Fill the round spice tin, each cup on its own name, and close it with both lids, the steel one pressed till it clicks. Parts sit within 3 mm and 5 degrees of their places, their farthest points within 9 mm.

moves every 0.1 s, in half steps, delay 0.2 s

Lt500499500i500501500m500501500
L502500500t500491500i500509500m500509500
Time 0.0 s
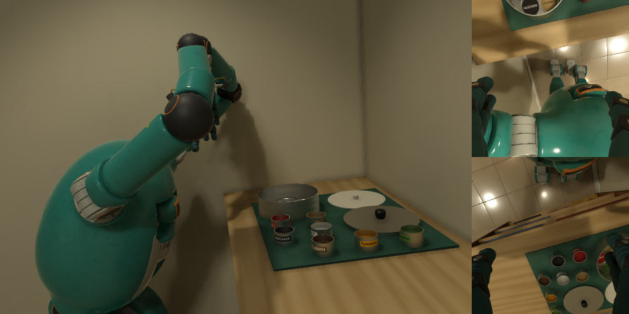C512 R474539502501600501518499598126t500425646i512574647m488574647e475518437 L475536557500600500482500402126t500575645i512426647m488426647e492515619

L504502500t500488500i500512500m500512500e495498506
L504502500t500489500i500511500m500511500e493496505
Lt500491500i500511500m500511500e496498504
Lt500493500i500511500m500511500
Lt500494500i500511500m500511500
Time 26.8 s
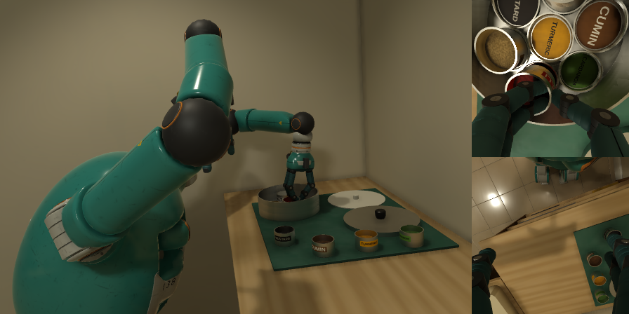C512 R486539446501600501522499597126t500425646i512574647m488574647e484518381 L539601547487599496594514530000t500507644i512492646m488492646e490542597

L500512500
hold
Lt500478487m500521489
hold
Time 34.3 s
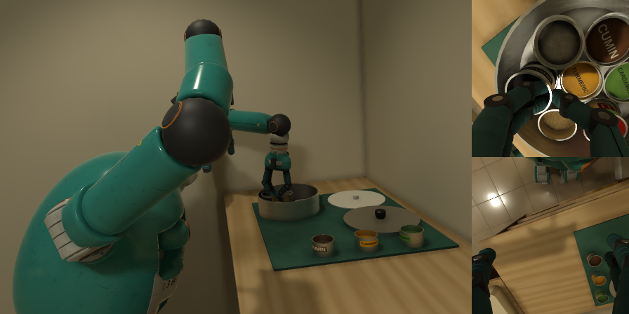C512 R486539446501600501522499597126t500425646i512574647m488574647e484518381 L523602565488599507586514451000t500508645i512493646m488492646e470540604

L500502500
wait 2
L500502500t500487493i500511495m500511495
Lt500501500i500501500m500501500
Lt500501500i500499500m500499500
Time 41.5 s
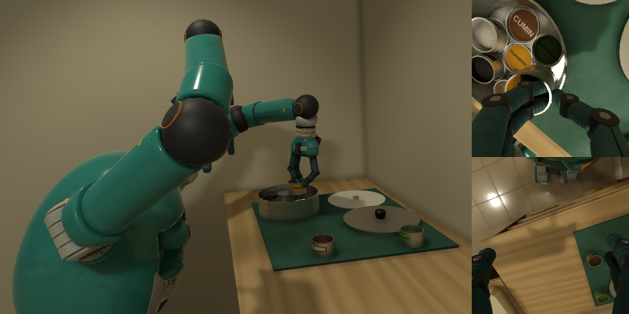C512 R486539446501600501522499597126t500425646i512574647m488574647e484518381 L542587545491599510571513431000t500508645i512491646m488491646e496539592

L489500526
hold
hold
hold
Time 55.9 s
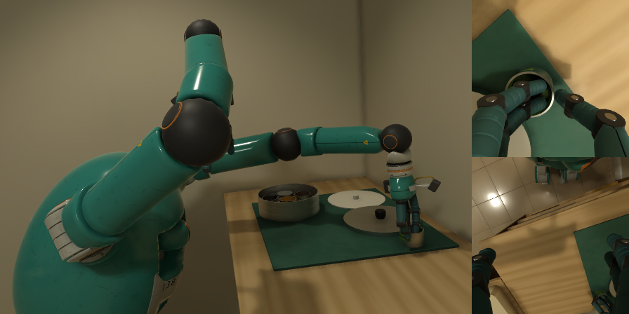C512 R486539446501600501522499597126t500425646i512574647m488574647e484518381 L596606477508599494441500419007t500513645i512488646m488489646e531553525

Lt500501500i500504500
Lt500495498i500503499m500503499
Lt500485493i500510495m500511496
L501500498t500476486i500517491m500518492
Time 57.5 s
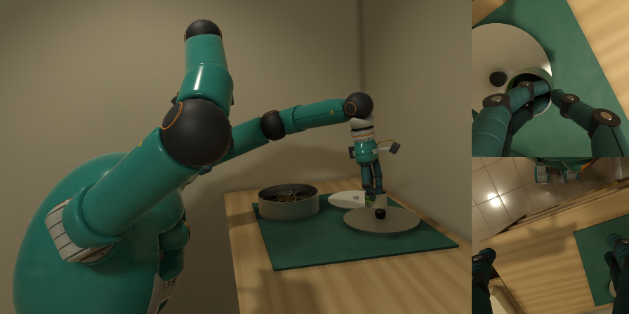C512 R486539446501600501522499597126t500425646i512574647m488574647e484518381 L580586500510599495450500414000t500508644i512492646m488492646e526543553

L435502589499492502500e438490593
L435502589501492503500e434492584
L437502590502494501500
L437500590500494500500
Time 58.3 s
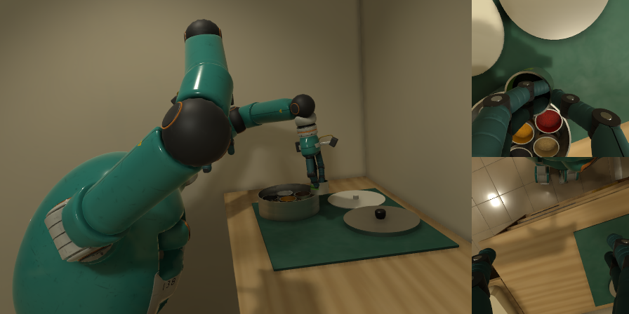C512 R486539446501600501522499597126t500425646i512574647m488574647e484518381 L551587539510599496460500408000t500508644i512492646m488492646e496540593

L481500526t500477487
hold
hold
hold
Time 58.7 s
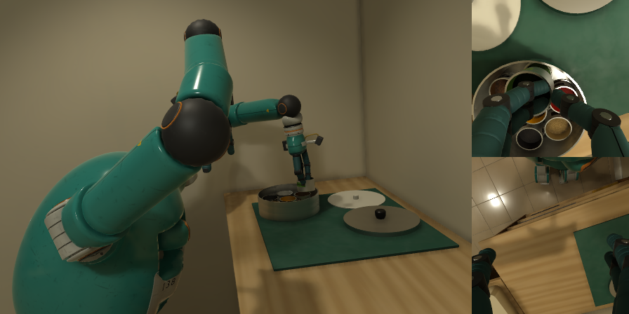C512 R486539446501600501523499597126t500425646i512574647m488574647e484518381 L544587548510599496464500407000t500508644i512492646m488492645e483539599

L501516503
L502536504
L502552504
L501558503
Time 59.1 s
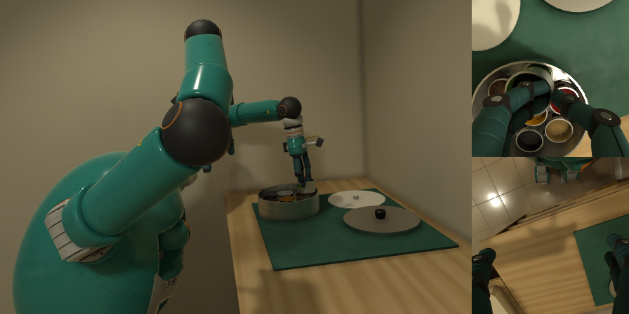C512 R486539446501600501522499597126t500425646i512574647m488574647e484518381 L544589549510599496464500407000t500508644i512492646m488492645e483539600

L500548500
L498536499
L498530496
L499528494
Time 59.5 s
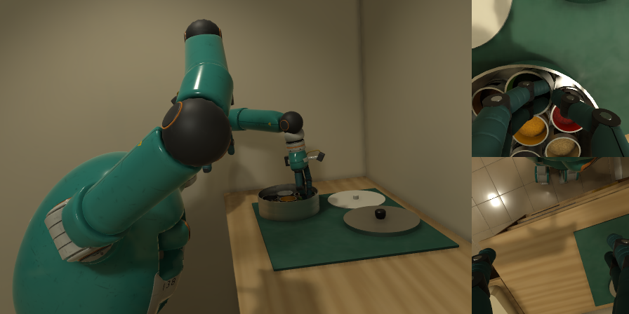C512 R486539446501600501522499597126t500425646i512574647m488574647e484518381 L544601549510599496464500407000t500508644i512492646m488492645e483540600

L499516494
L499506497
hold
hold
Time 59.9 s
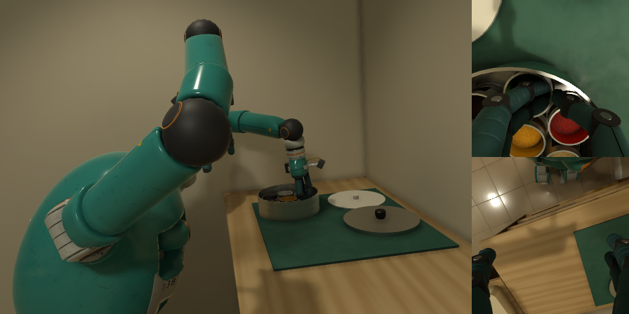C512 R486539446501600501522499597126t500425646i512574647m488574647e484518381 L544605548510599497464501407000t500508644i512492646m488492645e483541600

L500502500t500482491i500515493m500515493
Lt500494497i500505498m500505498
Lt500501500i500499500m500499500
Lt500502500i500498500m500498500
Lt500503500i500497500m500496500
L500498500
L500490500i500498500
L500478500t500504500i500496500m500495501
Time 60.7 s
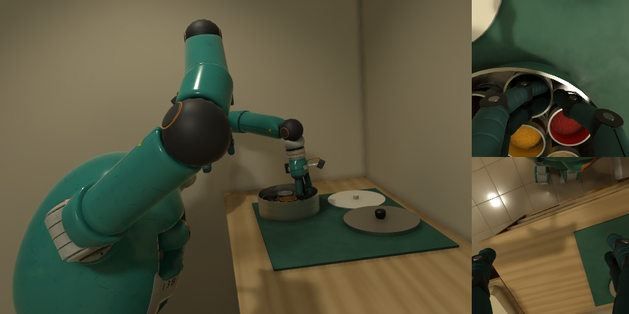C512 R486539446501600501522499597126t500425646i512574647m488574647e484518381 L544605548510599497464500407004t500511645i512489646m488490645e484541600

L502458501501500503500t500506500i500493500m500494501
L511442505t500506500m500494501
L542452519502498504500t500505501
L572472535502498504500
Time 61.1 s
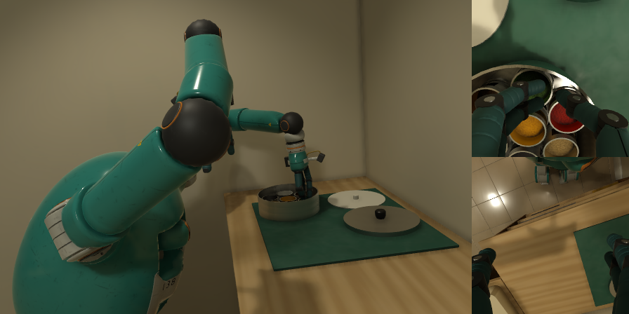C512 R486539446501600501523499597126t500425646i512574647m488574647e484518381 L545598548509600497464500407014t500516645i512485646m488485646e484541600

L589488543502500504500e550502472
L592498545502500504500e555506468
L593504543502498504500i500499501e561514462
L590514544502498504500e561516458
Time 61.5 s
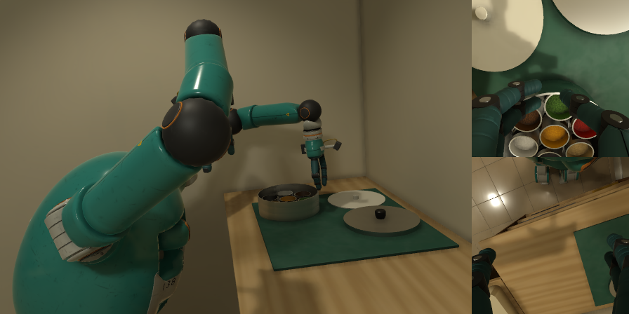C512 R486539446501600501522499597126t500425646i512574647m488574647e484518381 L560593556506600498465500406021t500520646i512482646m488482646e491541596

L590522544503500502500
L586528544503500502500
L569530533503498502500
L547526522503498502500
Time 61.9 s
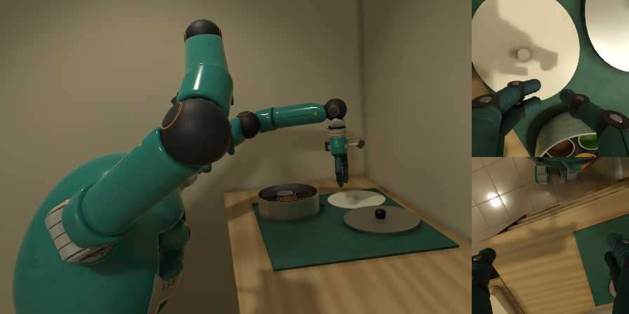C512 R486539446501600501522499597126t500425646i512574647m488574647e484518381 L580596566502600498465499406021t500520646i512481647m488482646e505544586

L525516513
L509506505503500499500
hold
hold
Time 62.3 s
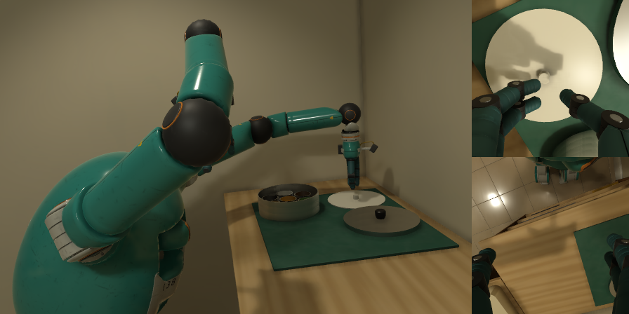C512 R486539446501600501522499597126t500425646i512574647m488574647e484518381 L588600570500600499466499406021t500520646i512481647m488482646e514548577

L505516503
L512532507
L509542505
L504540500t500495500i500505500m500503501
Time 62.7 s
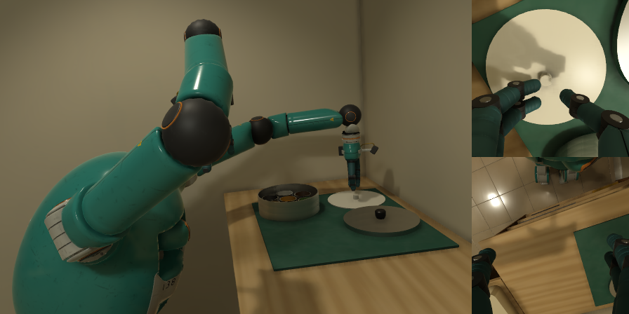C512 R486539446501600501522499597126t500425646i512574647m488574647e484518381 L589603570500600500466500406021t500520646i512481647m488482646e515549577

L500532500t500494500i500506500m500504501
L500520500i500506499m500505500
L500510500t500494500i500506500m500506500
Lt500499500i500503500m500506500
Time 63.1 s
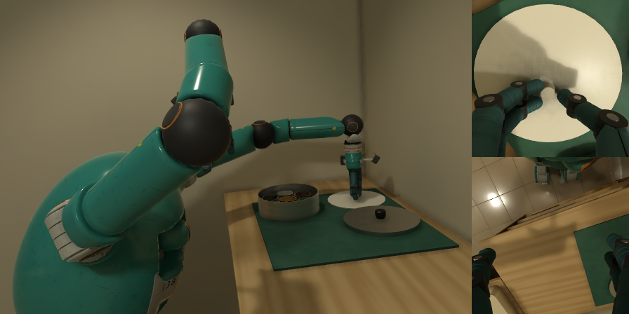C512 R486539446501600501522499597126t500425646i512574647m488574647e484518381 L590610571500600500466500406014t500516646i512485647m488484647e516553576

Li500501500m500503500
Lt500494498i500505498m500504498
Lt500489495i500508496m500506496
Lt500485493i500511495m500509495
hold
L500498500m500510497
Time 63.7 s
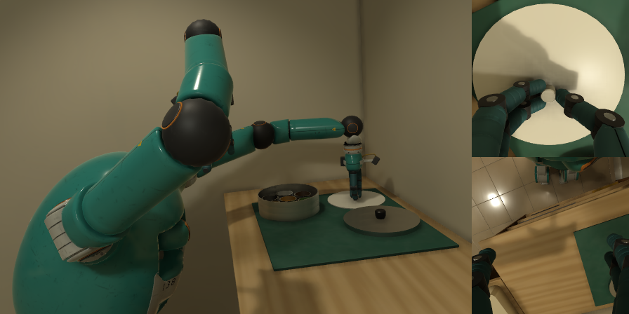C512 R486539446501600501522499597126t500425646i512574647m488574647e484518381 L590611571500600500466500406008t500513646i512487647m488488647e516553576

L500486500t500488495
L500466500
L500438500
L494418499
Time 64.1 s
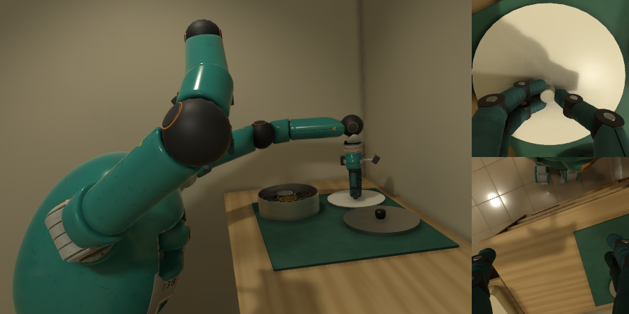C512 R486539446501600501522499597126t500425646i512574647m488574647e484518381 L590609571500600500466500406007t500512645i512487646m488488647e516553576

L466424493
L436444489
L414470487
L403492482
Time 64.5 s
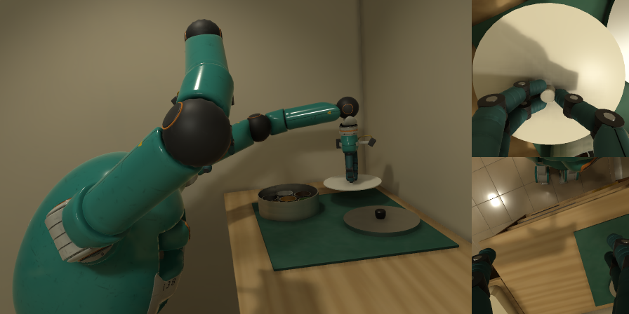C512 R486539446501600501522499597126t500425646i512574647m488574647e484518381 L585594570500600500466501406007t500512645i512487646m488488647e513547578

L398502482
L398504482
L398504482
L398504482
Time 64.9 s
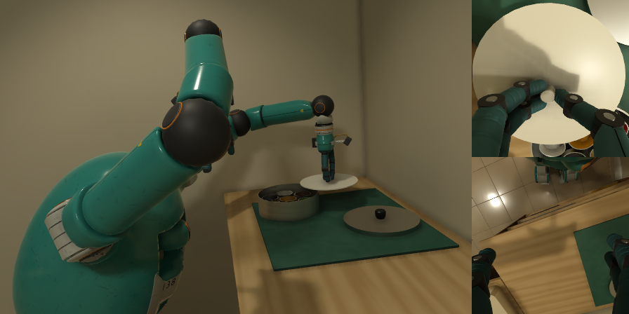C512 R486539446501600501522499597126t500425646i512574647m488574647e484518381 L564591566501600501466501406007t500512645i512487646m488488647e497543592

L398504482
L403504482
L422502485
L445502490498500503500
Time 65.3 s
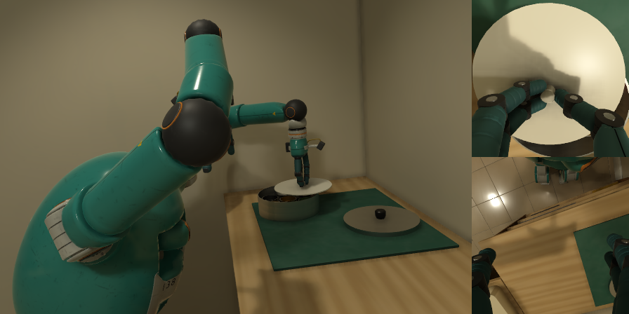C512 R486539446501600501522499597126t500425646i512574647m488574647e484518381 L542592562501600501466501406007t500512645i512487646m488488647e481540601

L471502494
hold
hold
L500500500
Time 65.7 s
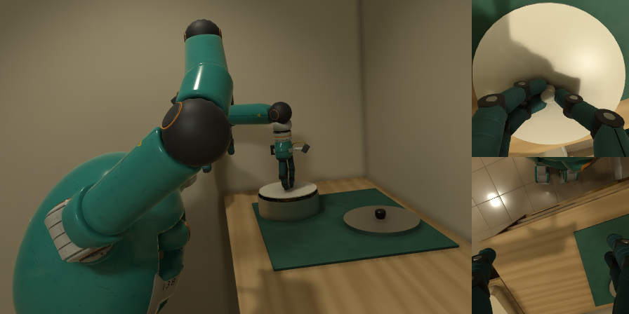C512 R486539446501600501523499597126t500425646i512574647m488574647e484518381 L532593560500600501466501406007t500512645i512487646m488488647e472538603

hold
L500508500
L500516500503500499500
L500524500
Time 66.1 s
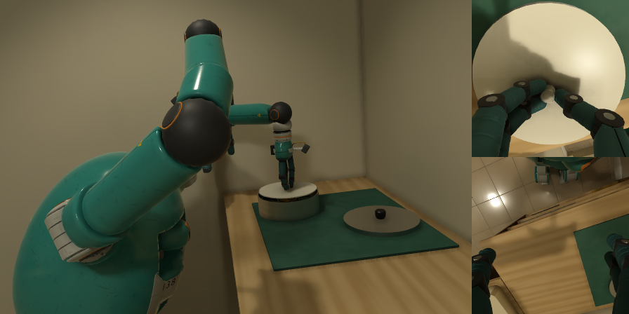C512 R486539446501600501522499597126t500425646i512574647m488574647e484518381 L532593560500600500466500406007t500512645i512487646m488488647e472538603

L500528500
L500526500
L498520499
L497512501
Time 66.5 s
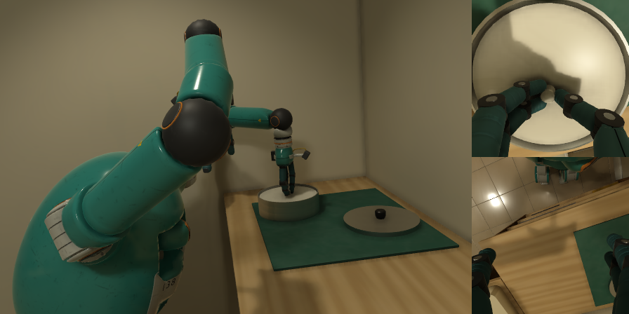C512 R486539446501600501522499597126t500425646i512574647m488574647e484518381 L532598560500600502466501406007t500512645i512487646m488488647e472538603

hold
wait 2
L503500499t500494498i500505498m500505498
L503502499t500499500i500501500m500501500
L500502500t500502500i500498500m500498500
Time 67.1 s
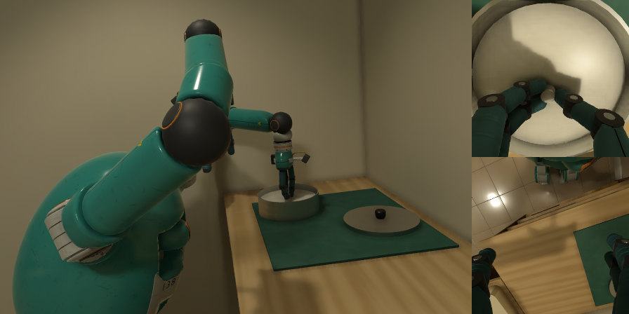C512 R486539446501600501522499597126t500425646i512574647m488574647e484518381 L531601560500600502466502406007t500512645i512487646m488488647e472538603

Lt500503500i500497500m500497500
L500500500t500504500i500496500m500496500
L500498500t500503500m500497500
L500490500t500503500
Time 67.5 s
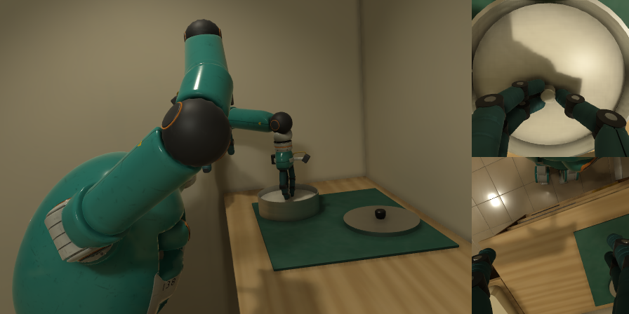C512 R486539446501600501522499597126t500425646i512574647m488574647e484518381 L532600560500600502466502406011t500514645i512485647m488486647e472538603

L501480498t500504500i500498500m500496500
L511468493t500509500i500492500m500491500
L525462482i500493500
L550474465
